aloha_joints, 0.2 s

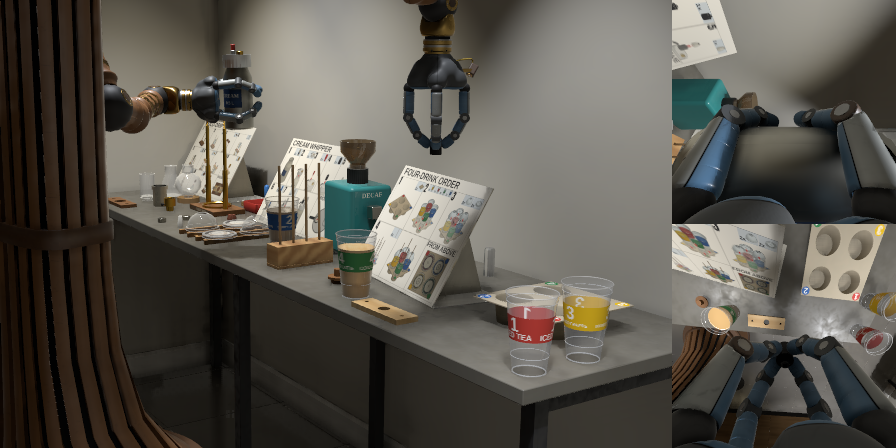R joints 106 101 -113 104 96 -65 137, 368 -765 385, 0 -1 -100, -80 -60 0, 18, tips 0 -18 178, 19 0 179, 0 20 178, -18 0 178. L joints 77 -45 -48 128 59 -86 139, 570 0 423, 71 -71 2, 49 51 71, 39, tips 0 33 175, 25 2 173, -3 -26 173, -25 -2 172. Torso joints 548. Base. Camera -1282 -1993 604, 72 66 -19, 68 -74 1
[1.342, -0.781, -0.831, 2.233, 1.038, -1.503, 2.418, 0.20, 0.000, 0.033, 0.175, 0.025, 0.002, 0.173, -0.003, -0.026, 0.173, -0.025, -0.002, 0.172, 1.851, 1.769, -1.970, 1.807, 1.669, -1.136, 2.391, 0.09, 0.000, -0.018, 0.178, 0.019, 0.000, 0.179, 0.000, 0.020, 0.178, -0.018, 0.000, 0.178, 0.548, 0.000, 0.000, 0.000]

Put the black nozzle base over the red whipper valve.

[1.341, -0.781, -0.836, 2.241, 1.025, -1.504, 2.428, 0.12, -0.001, 0.007, 0.161, 0.008, -0.016, 0.165, 0.017, -0.008, 0.164, -0.010, 0.018, 0.165, 1.856, 1.802, -1.927, 1.919, 1.678, -1.160, 2.070, 0.02, 0.000, -0.002, 0.169, -0.004, 0.000, 0.165, 0.000, -0.004, 0.164, 0.003, 0.000, 0.166, 0.548, 0.000, 0.000, 0.000]
